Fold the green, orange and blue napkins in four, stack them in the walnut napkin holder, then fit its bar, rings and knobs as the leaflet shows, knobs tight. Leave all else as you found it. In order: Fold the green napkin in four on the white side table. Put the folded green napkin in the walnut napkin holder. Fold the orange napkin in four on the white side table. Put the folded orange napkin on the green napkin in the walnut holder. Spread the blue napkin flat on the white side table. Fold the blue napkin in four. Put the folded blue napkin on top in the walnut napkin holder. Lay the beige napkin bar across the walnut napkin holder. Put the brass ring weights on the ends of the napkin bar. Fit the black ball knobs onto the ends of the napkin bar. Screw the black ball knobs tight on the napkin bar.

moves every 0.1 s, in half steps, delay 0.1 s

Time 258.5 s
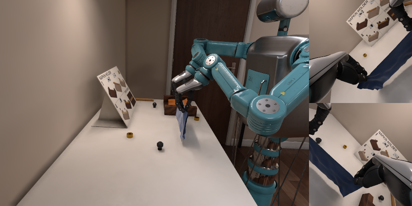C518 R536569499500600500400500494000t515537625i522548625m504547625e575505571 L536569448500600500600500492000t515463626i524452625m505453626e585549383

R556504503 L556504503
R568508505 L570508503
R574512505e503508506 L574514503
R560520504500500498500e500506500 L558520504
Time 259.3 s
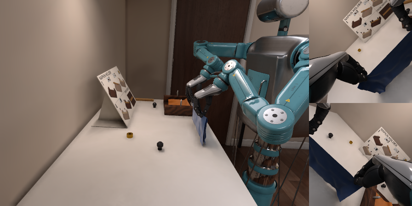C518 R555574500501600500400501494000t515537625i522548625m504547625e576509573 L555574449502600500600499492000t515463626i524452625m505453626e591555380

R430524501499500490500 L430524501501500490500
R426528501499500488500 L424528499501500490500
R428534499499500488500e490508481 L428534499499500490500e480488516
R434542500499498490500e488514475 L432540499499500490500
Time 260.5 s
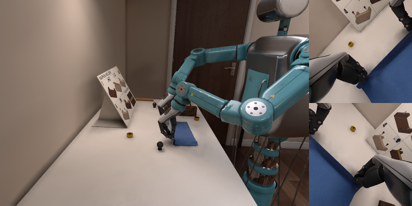C518 R523601501526597500404526494000t515537625i522548625m504547625e571521560 L523601449525597500596475492000t515463625i524452625m505453626e584554393

hold
R500500500 L500500500
hold
hold
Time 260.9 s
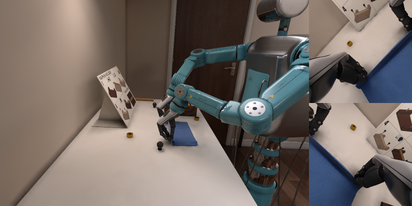C518 R523603501526597500404526494000t515537625i522548625m504547625e571522560 L522603449526597500596474492000t515462625i524452625m505453626e584554394

Rt502517494i498495498m501499498 Lt501484494i496507497m500502498
Rt501500498i500511502m500512501 Lt500501498i498492501m499489500
Rt500483500i500524502m500524502 Lt500518499i498477501m499472501
Rt501478499i500527501m500528501 Lt500522500i500474500m500476500
Ri500522499m500519499 Lt500521500i499478499m500484499
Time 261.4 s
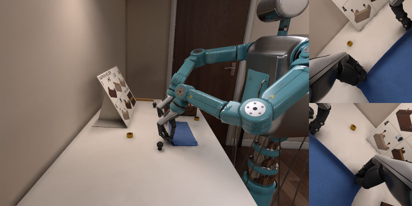C518 R523603501526597500404526494016t515531625i521560628m504562627e571522560 L522603449526597500596474492016t515469624i522439626m504436627e584554393

Rt500490499i500512498m500510498 Lt500510500i499488499m500491499
Rt500497500 Lm500495499
Li500499500
hold
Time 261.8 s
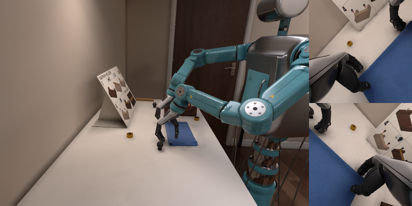C518 R523603501526597500404526494046t515516624i521577626m504577625e571522560 L522603449526597500596474492046t515484625i521423625m504424626e584554393

hold
L500498500
R500498500
L498496500
R500496500 L500496500
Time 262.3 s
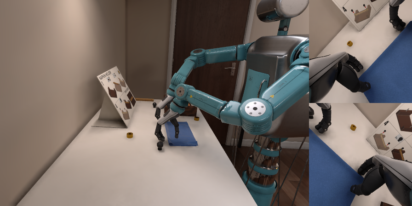C518 R523603501526597500404526494046t515516625i521577625m504577625e571522560 L522603449526597500596474492046t515484625i521423625m504423625e584554393

R500488500 L500490500
R500480498 L502482500
R499474494498492502500 L506474505500508500500
R495470487498482502500 L513470511502518502500
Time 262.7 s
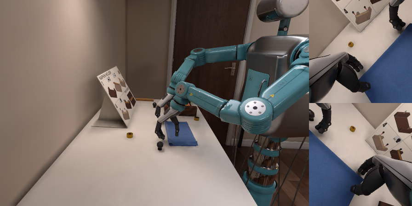C518 R523599500525597500404525492046t515516625i521577625m504577625e571520561 L523599449525597499596475490046t515484625i521423625m504423625e583553393

R494472481496468504500 L522472520504532504500
R493476471493456505500 L531476527505544507500
R491482465493446507500 L539482534507554507500
R490486461491440509500 L544486539509560507500
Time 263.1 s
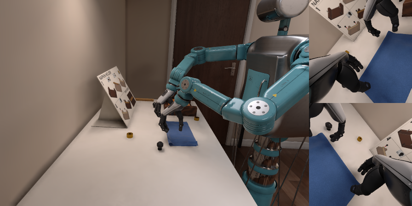C518 R521594496522598503408522467046t515516625i521577625m504577625e571518561 L528594454521598496591479465046t515484625i521423625m504423625e584552390

R494490461491436509500e497502490 L542492538509564507500
R498492462491434509500e495506485 L538494540509564509500
R502496460491434509500 L532496539509564509500
R510502461491436509500 L526498541509564507500
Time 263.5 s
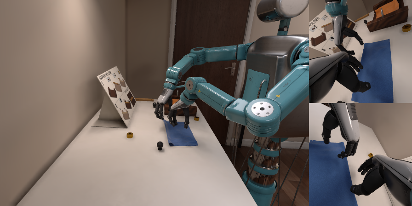C518 R520592486512599505437512424046t515516625i521577625m504577625e570521558 L537592463511599494562489422046t515484625i521423625m504423625e585552387

R514504461491436509500 L520502540509564507500
R518506462491434509500 L518506538509564509500
R518506464491440509500 L515506536507560509500
R517506468493448509500 L513504531507552507500
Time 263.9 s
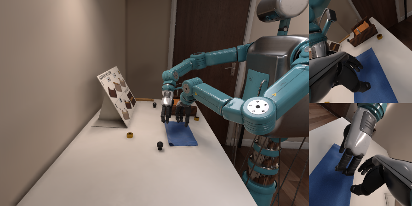C518 R523593479505600503472504404046t515516625i521577625m504577625e570526554 L541593471504600497526496403046t515484625i521423625m504423625e583552390

R512504477495460508500 L510504523506540505500
R508502485496472504500 L507504515504526504500
R505500492498486502500 L503502508502514502500
R502500498
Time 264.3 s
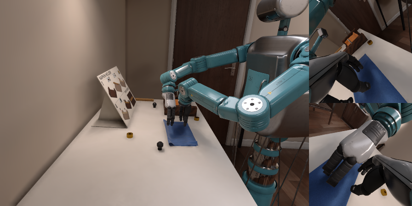C518 R525594474500600500498500400046t515516625i521577625m504577625e570531548 L542594475500600500500500400046t515484625i521423625m504423625e581552394

hold
R498500500500500500500
hold
hold
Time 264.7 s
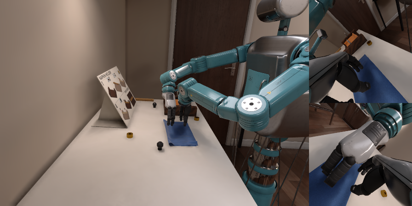C518 R525594474500600500499500400046t515516625i521577625m504577625e570531548 L542594475500600500499500400046t515484625i521423625m504423625e581552395

R502508498500498500500 L500506500
R502518498 L502516500500498500500
R502530496500496500500e501510488 L504530498500496500500
R504538496500494500500 L506538499500494500500
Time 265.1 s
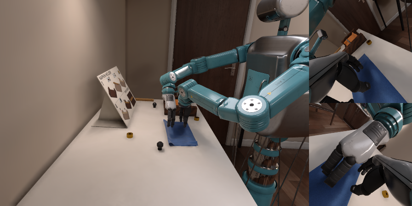C518 R525596474500600500500500400046t515516625i521577625m504577625e571532547 L543596475500600500500500400046t515484625i521423625m504423625e582552395

R504540496500494500500 L504542498500494500500
R504540496500496500500 L504540498500496500500
R502532496500498500500 L502532498
R500522498 L500522498500498500500
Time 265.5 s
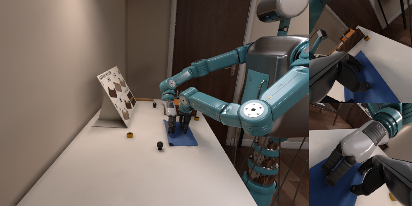C518 R526605473500600500504500400046t515516625i521577625m504577625e571536544 L544605475500600500503500400046t515484625i521423625m504423625e584556395

R500514500 L500512500
R500510502t500501500 L500510500
L500512500500500500500
Lt500498499i500499500
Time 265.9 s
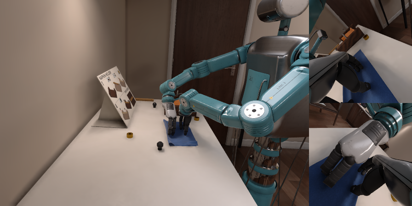C518 R526606473500600500504500400047t515515625i521577625m504577625e572537542 L544606475500600500504500400047t515485625i521424625m504423625e585557395

R500512502t500502500m500501501
Ri499500500 Li500498501m500500501
Rt500503500i499499500m500500501 Li500499501
Rt500506500i500495500m500495500 Lt500495501i500504501m500504501
Li500505500m500505500
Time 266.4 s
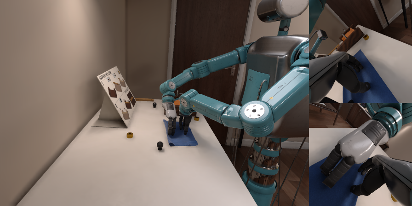C518 R526606472500600500504500400047t515515625i521577625m504577625e572537542 L544606475500600501504501400045t515484624i521424625m504424625e585557395

Ri500495500m500495500 Li500505500m500505500
Rt500505500i500495500m500495500 Lt501495500i500506500m500505500
Rt500505500i500495500m500495500 Lt501494500i500505500m500505500
Rt500505500i500495500m500495500 Li500506500m500505500
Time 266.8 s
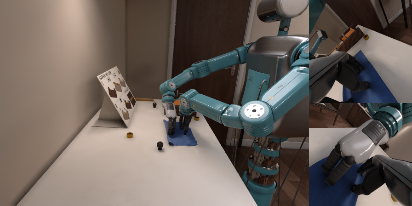C518 R526606472500600500504500400039t515518625i521572625m504571625e572537542 L544606475500600500504501400038t514482625i521429626m504429625e585557395

R500512502t500506500i500495500m500495500 Lt500494500i500506500m500505500
Rt500506500i500495500m500495500 Lt500494500i500506500m500505500
Rt500506500i500495500m500495500 Lt500494500i500506500m500505500
Rt501507499i500495500m500495500 Lt501494500i500506500m500505500
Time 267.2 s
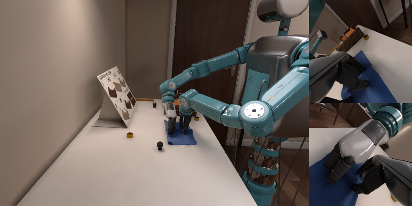C518 R526606472500600500504500400029t515521625i521565625m504564625e572537542 L544606475500600500504500400025t514476625i521436626m504436625e585557395

Rt501507499i500495500m500495500 Lt501493500i500506500m500505500
Rt501507500i500495500m500495500 Lt501493500i500506500m500505500
Rt500505500i500495500m500495500 Lt501493500i500506500m500506500
Rt500505500i500495500m500495500 Lt500493500i500506500m500506500
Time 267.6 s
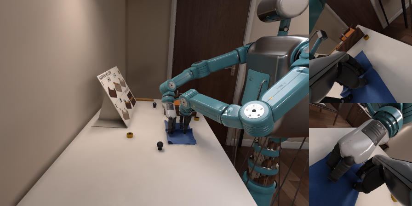C518 R526606472500600500504500400017t515527624i521560625m504558625e572537542 L543606475500600500504500400013t515470625i521443626m504441626e585557395

Rt500506500i500495500m500495500 Lt500493500i500506500m500506500
Rt500506500i500495500m500495500 Lt500493499i500506499m500506499
Rt500506500i500494500m500495500 Lt501497499i500507498m500506499
Rt500502500i500493500m500495500 Li500504499m500506500
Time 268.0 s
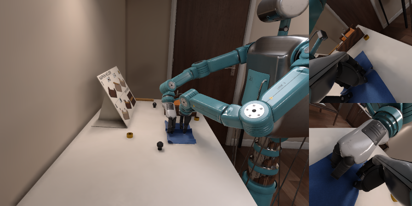C518 R526606472500600499504499400010t515529625i521556626m504553625e572537542 L544606475499600500504500400004t515466626i521448626m504447626e585557395

Rt500501499i500492498m500494499 Lt501494498m500501499
Rt500508498i500494498m500498499 Lt501487496i499506497m500502498
Rt501515496i499493497m500497498 Lt502480494i498511496m500503497
Rt502521494i499492496m501496497 L500512496t502478493i498512495m500505497
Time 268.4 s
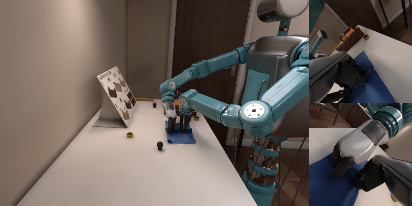C518 R526606472500600500504500400002t515530625i521547625m504549625e572537542 L543606475499600500504500400002t515466625i522450625m504449625e585557395

Rt502522493i499492496m501495497
hold
Rm500495498 Li499512495
Ri499491496
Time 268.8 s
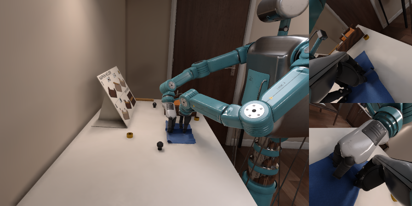C518 R526606472500600500504500400001t515532625i521547624m505548624e572537542 L543606475499600500504500400001t514465625i521450625m503449625e585557395

hold
R500506502 L500508498
R500500502 L500500498
R500486500 L500486498
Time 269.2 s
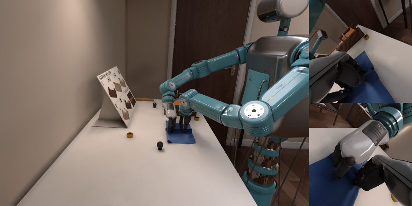C518 R526606472500600500504500400000t515533624i523548625m504548625e572537542 L543606475500600500504500400001t514465625i521450625m503449625e585557395

R500468498t502521494 L502470500
R500458498 L502458502
R500456498m500494497 L500456502
R498464498t502521493i496488495 L498464502e488480495
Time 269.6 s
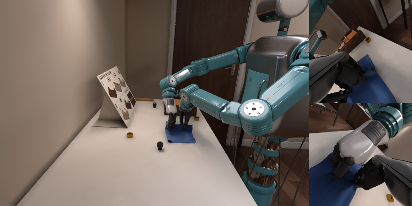C518 R526599472500600500504500400000t515534625i523549625m504549625e571534544 L544599475500600500504500400000t514465625i521450625m503449625e584555394

R500476498m501493497 L500476500
R500488498t502521493 L500488500
Rm501493497
hold
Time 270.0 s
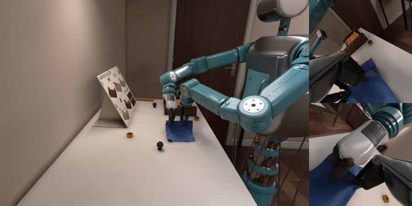C518 R526594472500600500504500400000t514534625i517549625m505548626e570532546 L543594475500600500504500400000t514465625i521450625m503448625e582552393

hold
R500490500 L502490500
R500478500e493480505 L502478500
R498460500 L502460500
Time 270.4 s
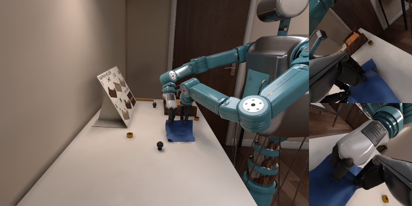C518 R526592472500600500504500400000t514534625i517549625m504548626e570530546 L543592476500600500504500400000t514465625i521450625m503448625e582551393

R498444500 L500444498
R494430497500504500500 L499430494498506500500m501506497
R490424495498512500500 L495426487496512500500
R483424492492522501500 L488426479492522501500
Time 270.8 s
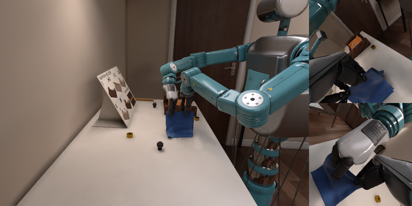C518 R525580471500600499502499400000t514534625i517549625m504548626e569524548 L543580475500600499501499400000t514465625i521450625m503448625e579547392

R477430490490530501500 L481430470490530501500
R471436487488540503500e500458522 L474436459488540501500
R470442483485548505500 L468442453486546503500
R470448483485550505500 L467448451483550504500
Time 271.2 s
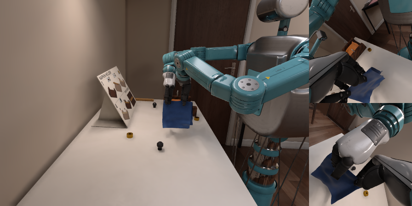C518 R520566468497600492477492403000t514534625i517549625m504548626e568517552 L538566467497600492477492403000t514464625i521450625m504448625e573537394

R472454481485550505500 L467454451483550504500
R472460481485550507500 L465458450485550507500
R476464480485550509500 L463464450485550509500
R478470478487550511500 L463470450485550511500e486438515
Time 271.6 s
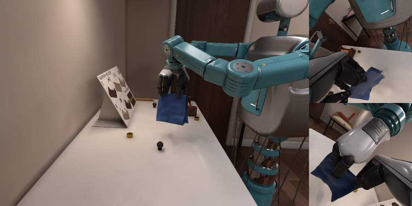C518 R514556464488598484444480419000t514534625i517548625m504548626e568508554 L530556456488598484444480420000t514464625i521450625m504448625e568525399

R478474478489550511500 L461474450487548511500e489432507
R480480478489546511500 L462480454489544511500e493444507
R484484480491538511500 L469486463491538509500e497458506
R489490487493528507500 L478490474493526507500e500466500
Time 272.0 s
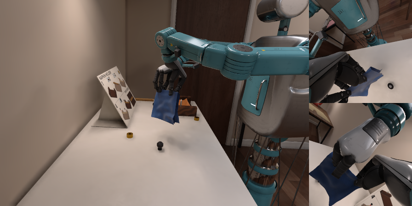C518 R509551459475595482423470444000t513534625i517548625m504548626e567505550 L522551446475595483422470445000t514464625i521450625m504448625e566513401

R493494493495518506500 L486494483495516506500
R496498498500510504500 L493496491498508504500
R498500500
L500500498500500500500
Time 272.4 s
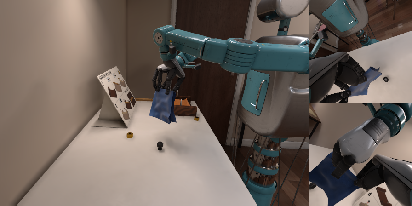C518 R508550458470594483418466454000t513534625i517548625m504548626e567507546 L519550443470594483418466455000t514464625i521450625m504448625e565508402

hold
hold
L500500500
hold
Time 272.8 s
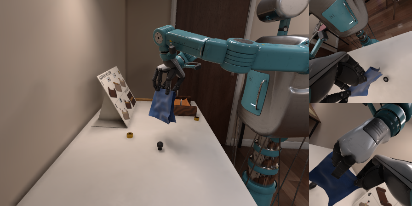C518 R508549458470594484418466454000t513534625i517548625m504548626e567507546 L519550443470594483418466455000t514464625i521450625m504448625e565508402

hold
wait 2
B501500499
B502496492
B504487478
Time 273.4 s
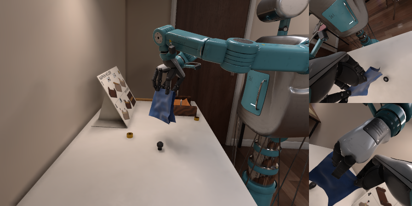C518 R508549458470594484418466455000t513534625i517548625m504548626e567507546 L519550444470594483418466455000t514464625i521450625m504448625e565508402

B506478463
R497500510498500500500 B508471451
B509465442
B510460434
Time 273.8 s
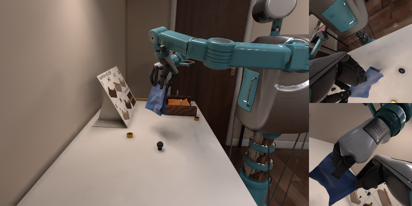C518 R504549487468594487413466465000t513534625i517548625m504548626e572507563 L513550471468594487413466465000t514464625i521450625m504448625e556508420

R502500502 B511458430
B511458429
B510459431
B509462437
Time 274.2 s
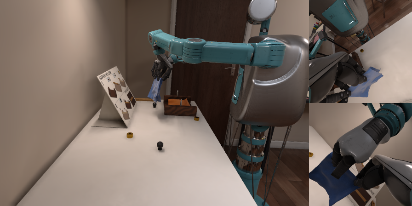C518 R506550538466594494407466485000t513534625i517548625m504548626e589507597 L512550521467594494407466485000t514464625i521450625m504448625e543508461

B508467445
B507474456
B505482468
B503490482
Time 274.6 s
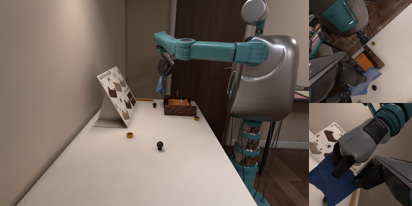C518 R516550575465594499406465500000t513534625i517548625m504548626e608507622 L519550557466594499406466500000t514464625i521450625m504448625e539508495

hold
hold
hold
hold
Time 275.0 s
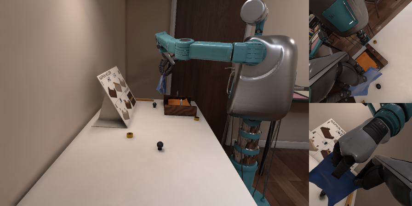C518 R517550578466594500406466501000t513534625i517548625m504548626e612507626 L519550560466594500406466501000t514464625i521450625m504448625e539508501

hold
hold
hold
R500500500
